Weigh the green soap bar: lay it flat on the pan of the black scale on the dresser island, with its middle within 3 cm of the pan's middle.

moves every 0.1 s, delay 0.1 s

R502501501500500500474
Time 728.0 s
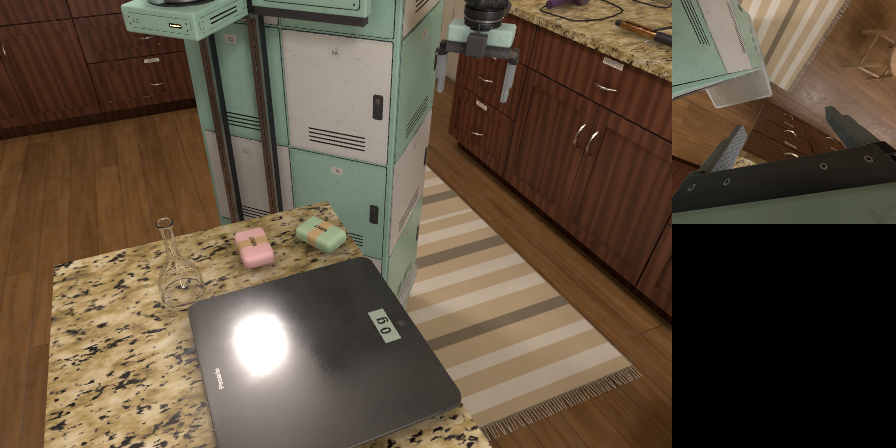C538 R562601483500600500592500461110e497491477

R498502497500498500500
R492504493500495500500
R482506485500490500500
R473507480500485501500
R466508474500482501500
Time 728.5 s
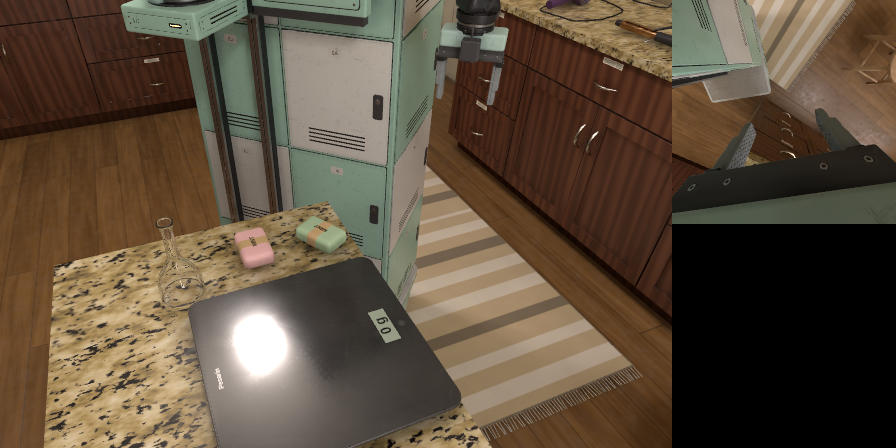C538 R555603478500600500596500473084e493489472

R463510473500480500500
R462511472500479500500
R462511472500479500500e468494472
R462512471500479501500e467496471
R462513471500479501500e467498472
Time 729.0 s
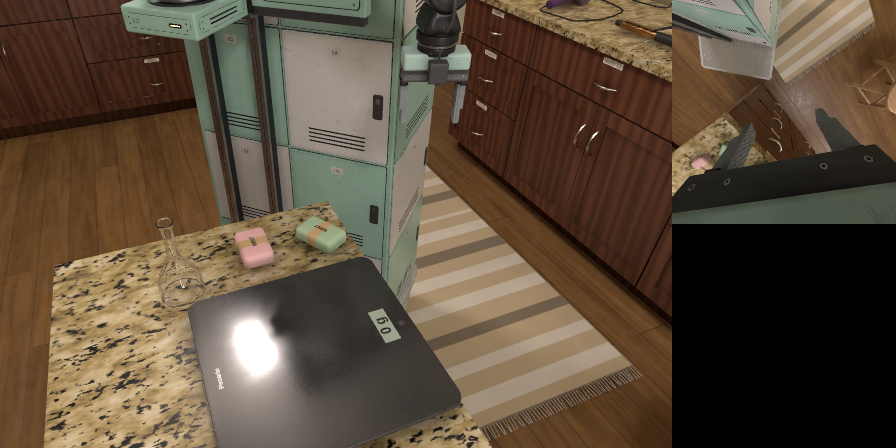C538 R536608463500600500600500508084e481487460

R462513472500479501500
R462514471500480500500
R463515472500480500500
R462516472500479500500
R463517473500479501500
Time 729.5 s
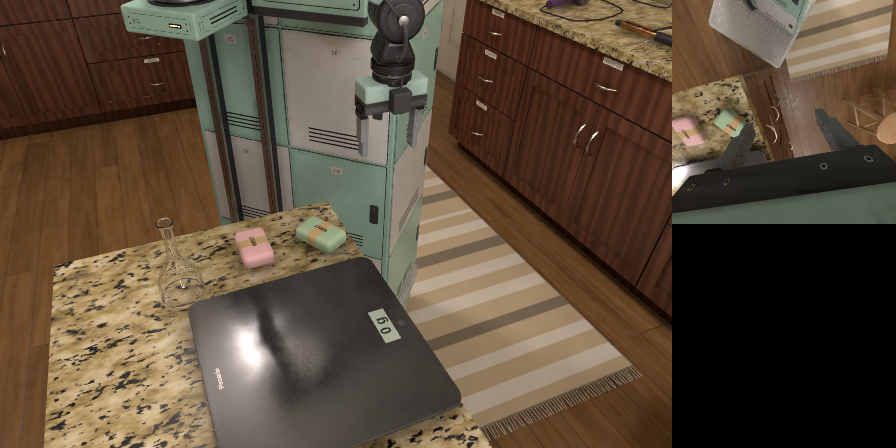C538 R516614449500600500590499543084e468488449

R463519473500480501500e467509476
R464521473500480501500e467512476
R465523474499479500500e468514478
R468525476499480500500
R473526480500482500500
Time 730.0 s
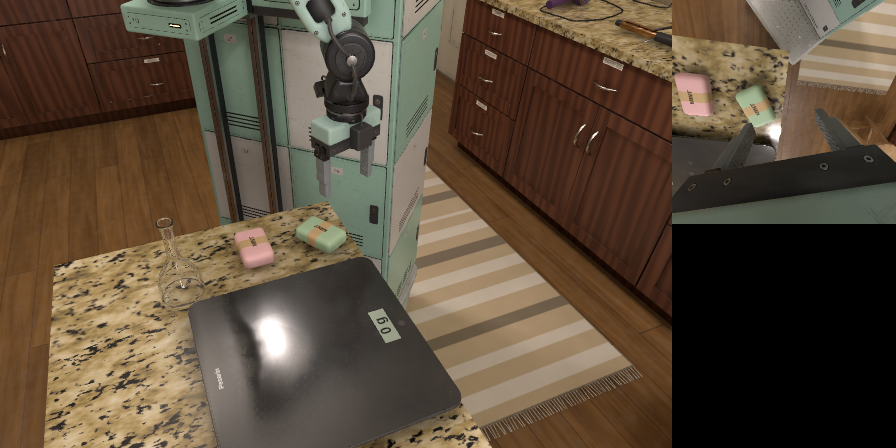C538 R498625435500600500569500572084e455494438

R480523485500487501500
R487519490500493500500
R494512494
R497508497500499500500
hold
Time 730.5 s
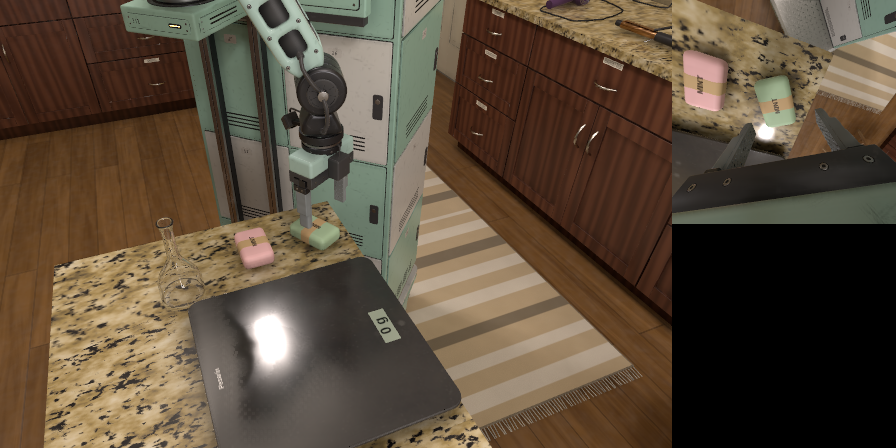C538 R492632430500600500560500580084e451500434

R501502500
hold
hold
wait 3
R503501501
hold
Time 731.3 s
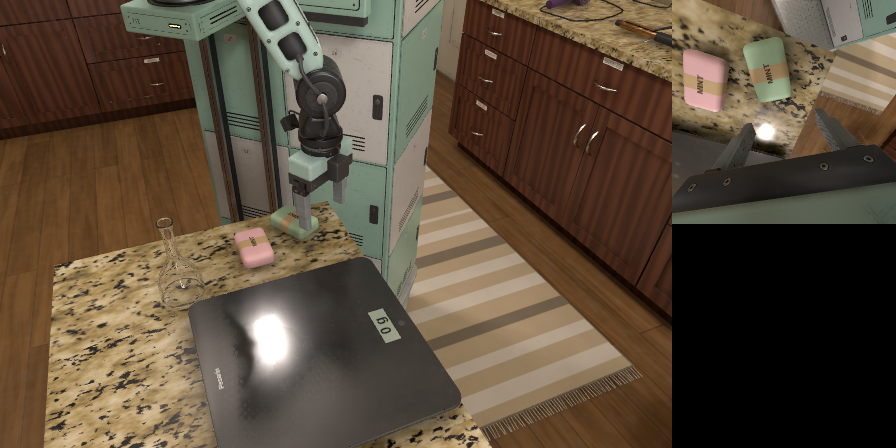C538 R492633430500600500560500580084e451500434

hold
hold
R494500506
R487499512
R478498518
R474499521500501500500e496484507
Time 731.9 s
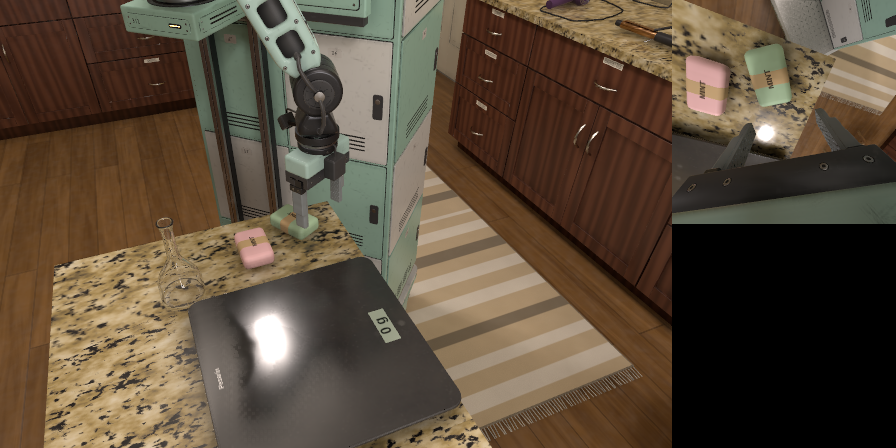C538 R488632433500600500560500580084e452497436

R477501518e497489505
R485503513e499494503
R492504507500500501500e498499500
R497503504
hold
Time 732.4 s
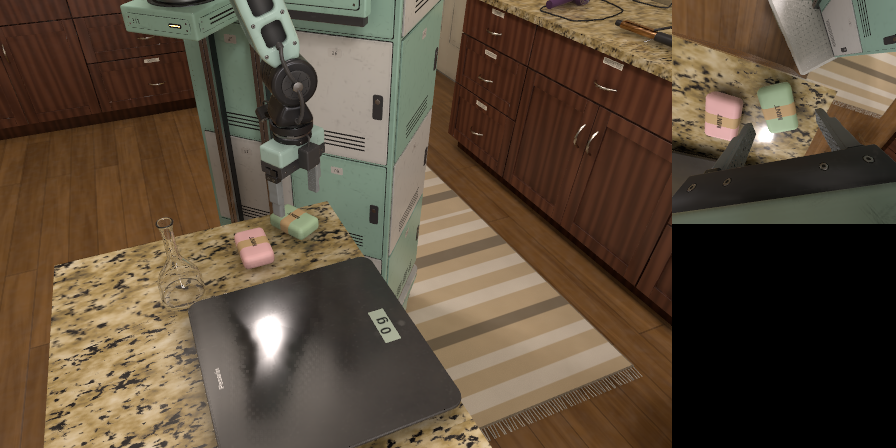C538 R479633439500600500560500580084e453494438

R501501501
hold
hold
R500509498
R498517497500501500500
R498523497500502500500
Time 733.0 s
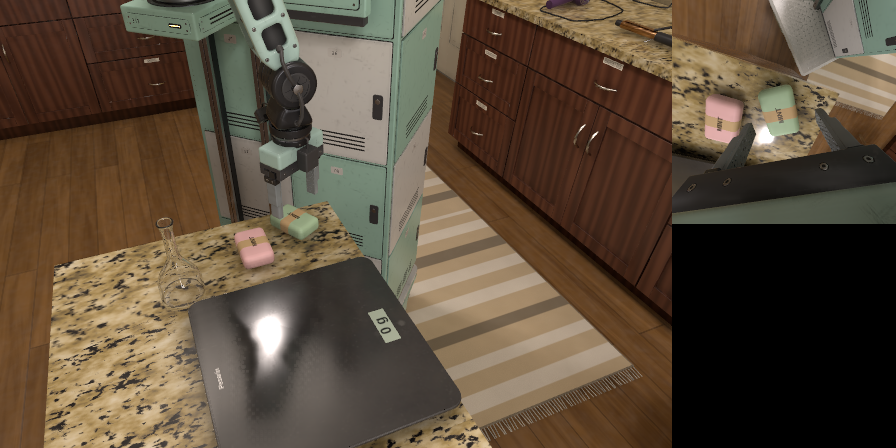C538 R479636439500600500561500580084e454496437

R500524499
R501521500
R502516500
R502509500
hold
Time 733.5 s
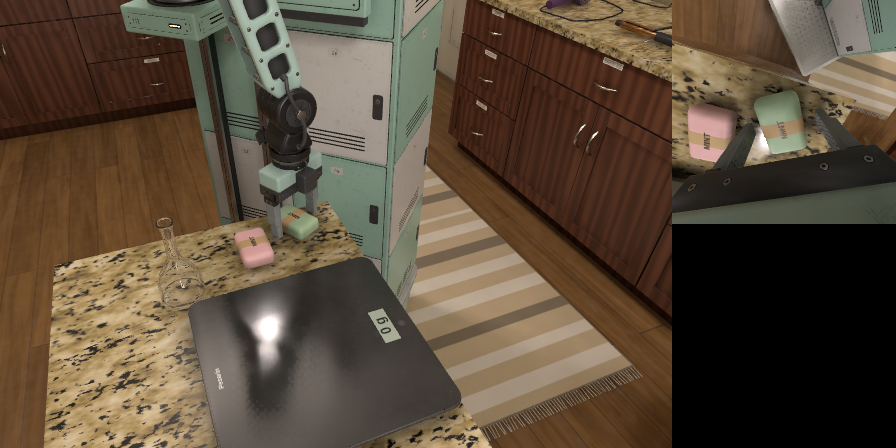C538 R478645438500600500562500579084e457504434

hold
R501500500500500500460
R501500500500500500460
R501501500500500500460
R502501500500500500460
R502501500500500500460
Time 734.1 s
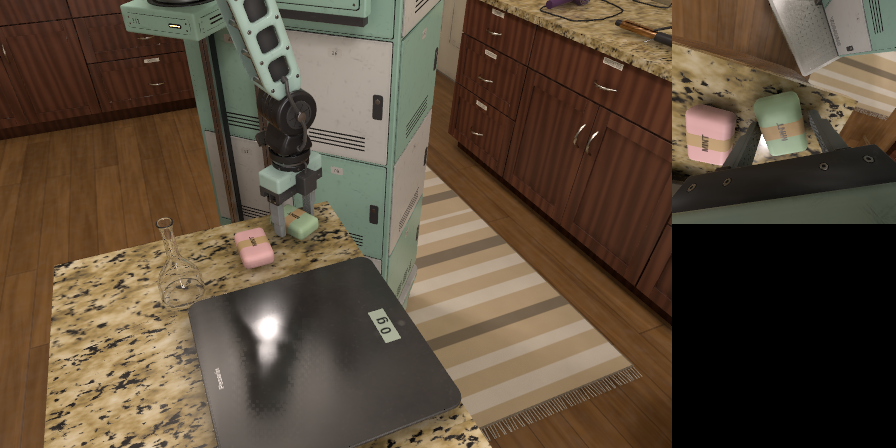C538 R478645438500600500562500579053e456504434

R502501500500500500490
R501501500500500500490
R501501500500500500490
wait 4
R502501500
hold
hold
R502493500
R502485499
R502473496
R502466491
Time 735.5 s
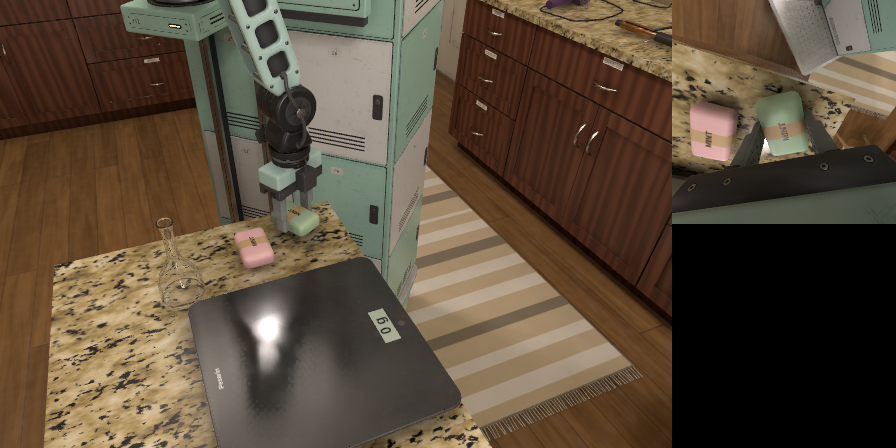C538 R478641438500600500562500579053e456499436

R504463477
R505466464
R506475452e449503487
R507485446e457515485
R507493443e468524484
